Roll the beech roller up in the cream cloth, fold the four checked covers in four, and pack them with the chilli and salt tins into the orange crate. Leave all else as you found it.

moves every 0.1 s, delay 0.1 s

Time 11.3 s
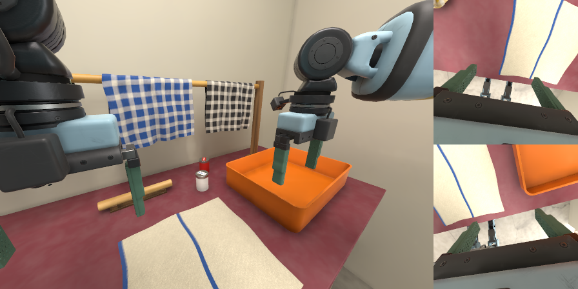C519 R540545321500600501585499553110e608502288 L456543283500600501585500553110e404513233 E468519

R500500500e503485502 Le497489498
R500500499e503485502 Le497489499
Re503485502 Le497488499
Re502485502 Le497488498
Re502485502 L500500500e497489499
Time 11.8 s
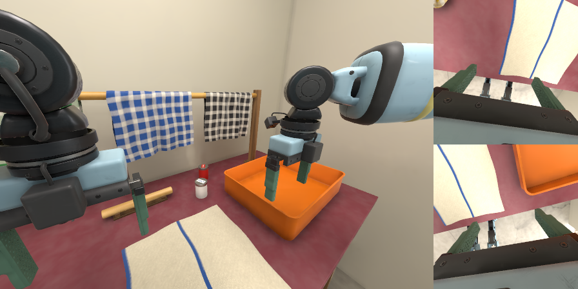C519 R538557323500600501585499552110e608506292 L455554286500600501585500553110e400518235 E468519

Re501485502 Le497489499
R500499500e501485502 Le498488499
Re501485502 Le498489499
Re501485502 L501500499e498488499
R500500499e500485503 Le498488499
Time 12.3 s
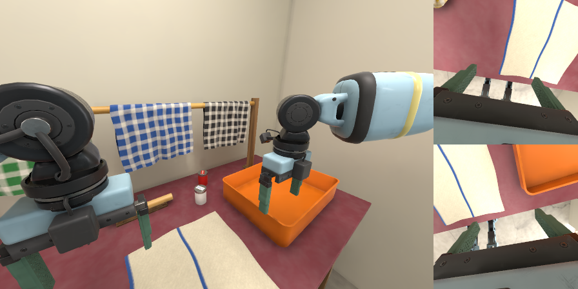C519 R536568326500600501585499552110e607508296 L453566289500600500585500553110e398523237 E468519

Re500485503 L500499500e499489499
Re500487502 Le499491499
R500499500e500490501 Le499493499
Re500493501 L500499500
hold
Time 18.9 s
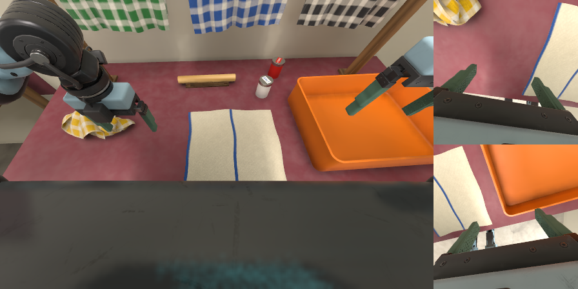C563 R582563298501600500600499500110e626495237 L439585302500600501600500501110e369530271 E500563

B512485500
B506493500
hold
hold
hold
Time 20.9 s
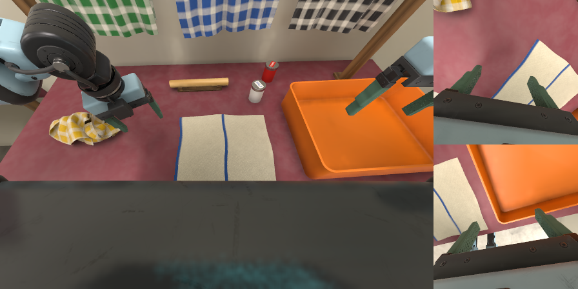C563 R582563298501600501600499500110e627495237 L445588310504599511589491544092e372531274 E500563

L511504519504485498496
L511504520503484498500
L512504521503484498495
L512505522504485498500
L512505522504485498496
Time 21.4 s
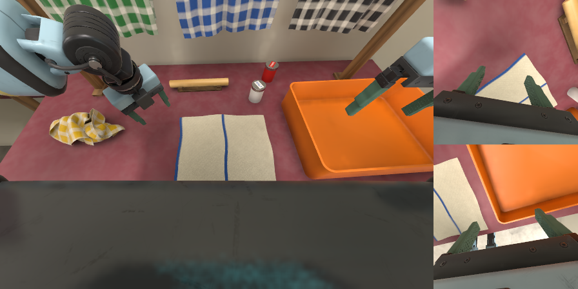C563 R582563298501600500600499500110e627495237 L450590321503598518572485568079e378531281 E500563

L512505523504484498500
L513505524504484497496e517501513
L514506525503485497500e518500513
L513505525503485498497
L514505526504485497500
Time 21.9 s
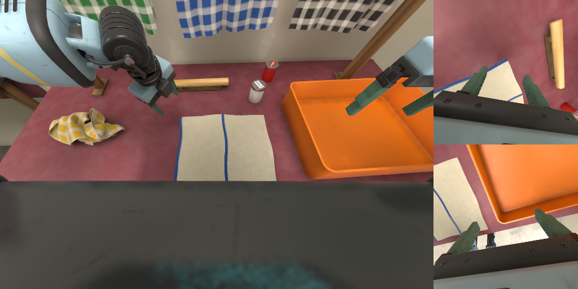C563 R582563298501600500600499500110e627495237 L457592333501597525549477584071e387532288 E500563

L515506528504486497496
L517506533504486496500
L519507537504486495496
L520508541504487495500
L521508545505487496497
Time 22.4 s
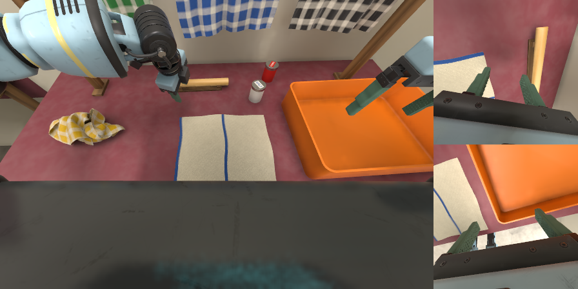C563 R582563298501600500600499500110e627495237 L467596352500595532520468593060e403537297 E500563

L522509547505486496500
L523508547504487496500
L518506538504490497500
L513504526503493497500
L506502513
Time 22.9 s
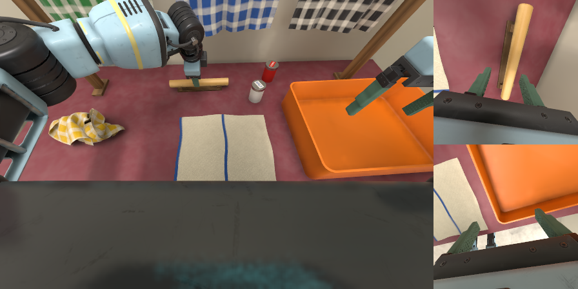C563 R582563298501600500600499500110e627495237 L477600374498592538498462592057e421542301 E500563

L502501505501499500497
L500500501501500500497
hold
hold
hold
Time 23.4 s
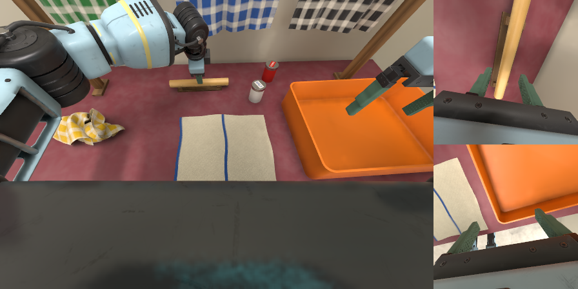C563 R582563298501600500600499500110e627495237 L478600377498592539494460592054e425543302 E500563

L499507504
L499515508
L499522511
L499524513500500500497
L498523511500499500500
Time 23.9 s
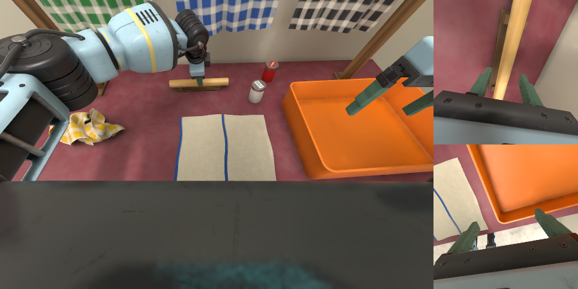C563 R582563298501600500600499500110e627495237 L478606380498592539494460592054e427546302 E500563

L499519509
L499516507
L500513506500500500497
L500509504
L501505502
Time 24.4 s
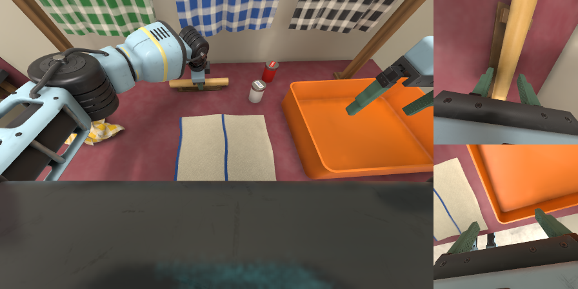C563 R582563298501600500600499500110e627495237 L477616385498592539494461592048e434552302 E500563

L500506501
L500506501501500500467
hold
L500504501
hold
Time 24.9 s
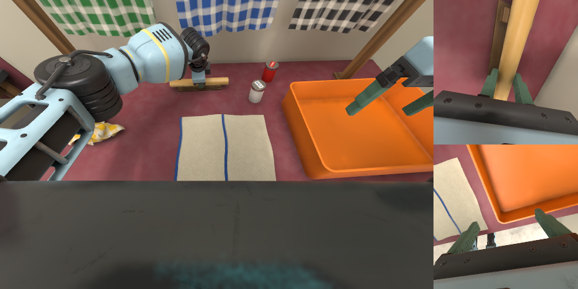C563 R582563298501600501600499500110e627495237 L477616386498592540494460591031e435553302 E500563

hold
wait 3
L500501500
L500498500
L500493499
L500488497
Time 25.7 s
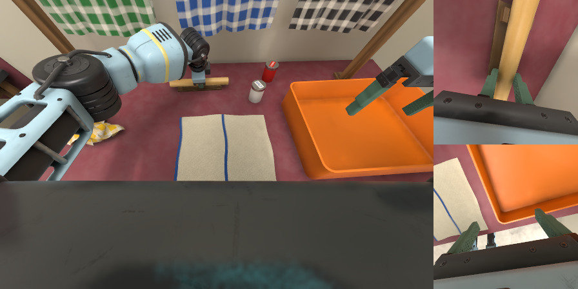C563 R582563298501600500600499500110e627495237 L477616385498592540494460592031e435553302 E500563

L499485494
L500485490
L500484484
L500483479e479484500
L499486480
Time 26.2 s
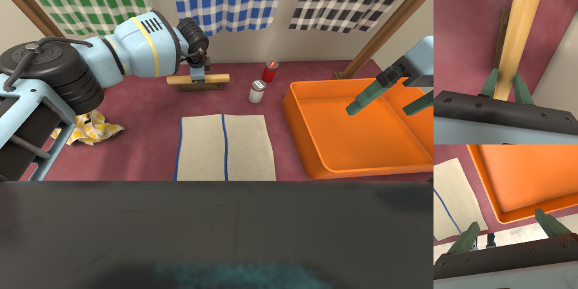C563 R582563298501600500600499500110e627495237 L477608380498592540494460591031e428548302 E500563

L500490485
L500496492499500500500
L500499497
hold
hold
L501501492499503501500
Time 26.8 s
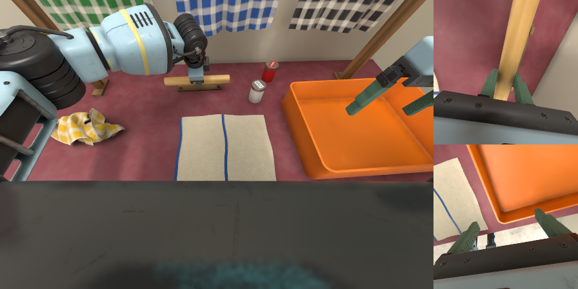C563 R582563298501600500600499500110e627495237 L477605374498592539494461592031e422544302 E500563

L502503482497506502500
L502505472495508502500
L503506466493510503500
L503505466492511503500
L504504468493511503500
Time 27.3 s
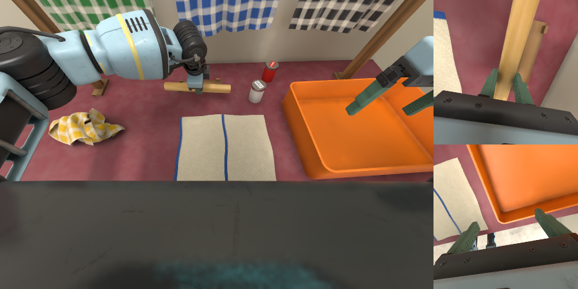C563 R582563298501600500600499500110e627495237 L479607362499595532508468594031e416543301 E500563

L504502472495512503500
L504502475496513502500
L504501478497514502500
L504501480497514502500
L504500481497514502500
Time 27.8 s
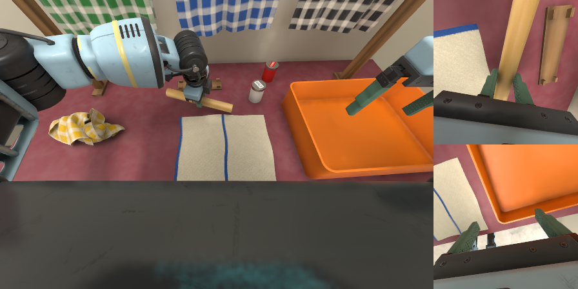C563 R582563298501600500600499500110e627495237 L481609349501597525529476593031e413543300 E500563

L504500482498513502500
L505500483498513502500
L505500484497514502500
L504500485497514502500
L504500485498513502500
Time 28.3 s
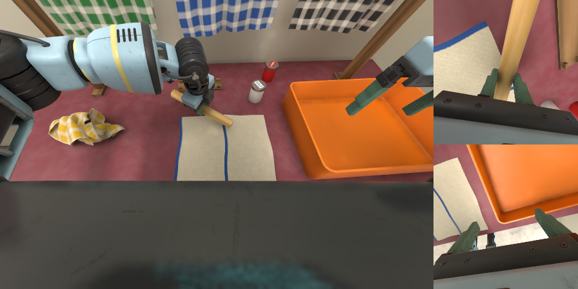C563 R582563298501600500600499500110e627495237 L483609338503598519555483581031e412542300 E500563

L504500486498513502500e500496500
L505500486498514502500e501495500
L505500486497514502500
L504501485497513502500
L504501485498513502500
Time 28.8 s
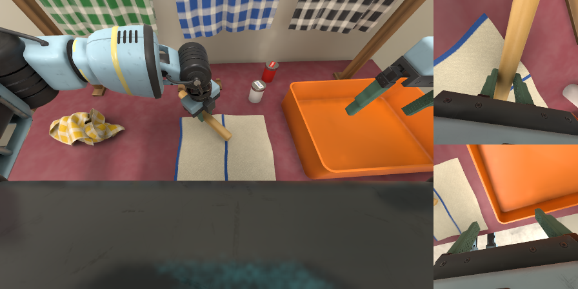C563 R582563298501600500600499500110e627495237 L486610331503599514575489565031e412542300 E500563

L504500485498514502500
L504500484497514502500
L504500484497513502500
L504500484498513502500
L504500483498514502500
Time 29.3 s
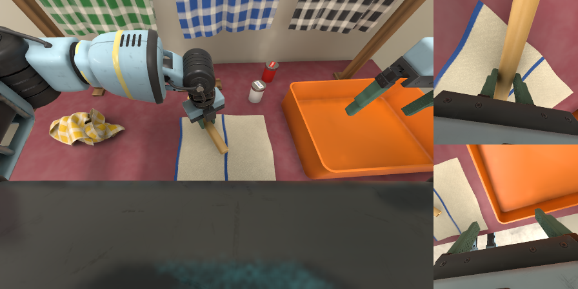C563 R582563298501600500600499500110e627495237 L488610322502600508589494545031e414541300 E500563

L503501482498514502500
L503501480497513502500
L503501478497513501500
L503503477498514501500
L503506475498514500500
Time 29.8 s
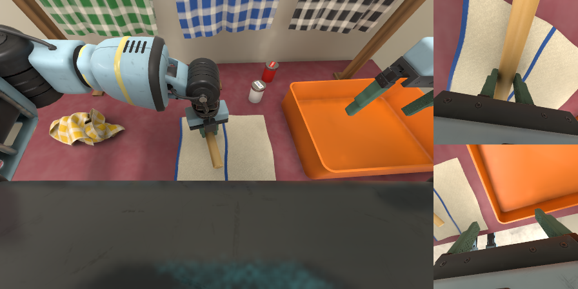C563 R582563298501600500600499500110e627495237 L490611312501600504598499520031e415542300 E500563

L503508474498513500500
L502507478498510500500
L502505484498507500500e503500501
L501506492499504500500
L500507498
